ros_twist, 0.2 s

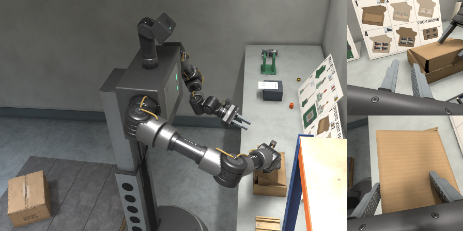R 547 9 102, -6 64 -76, 100 8 -1, 86. L 442 201 169, 92 -25 -31, -33 -90 -29, 24. Base. Camera 529 -1276 1394, -24 75 -62, 97 24 -7

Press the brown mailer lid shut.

right_twist: {linear: {x: 0.001, y: 0.001, z: -0.017}, angular: {x: -0.01, y: 0.28, z: -0.01}}
right_gripper: {position: 0.086}
left_twist: {linear: {x: 0.000, y: 0.000, z: 0.000}, angular: {x: 0.00, y: 0.00, z: 0.00}}
left_gripper: {position: 0.024}
cmd_vel: {linear: {x: 0.000, y: 0.000}, angular: {z: 0.00}}
